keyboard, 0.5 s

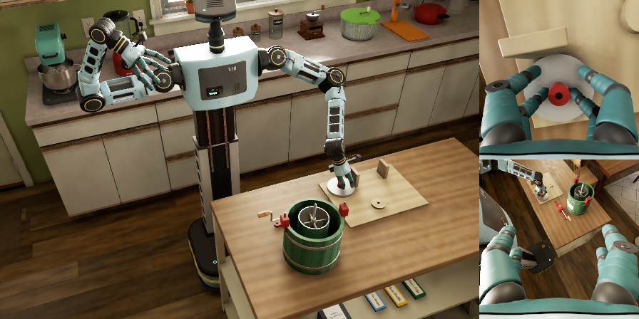R -296 689 1291, 74 67 -10, -15 2 -99, 112, tips 19 -66 131, 19 66 131, -19 66 131, -19 -66 131. L 424 1290 1376, 32 95 5, 15 0 -99, 47, tips 19 32 131, 19 -31 131, -19 -22 132, -19 22 132. Base. Camera 1338, -2 64 77, 100 3 0

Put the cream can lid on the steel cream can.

L> a1 r15 middle 0 4 0 ring 0 -3 0
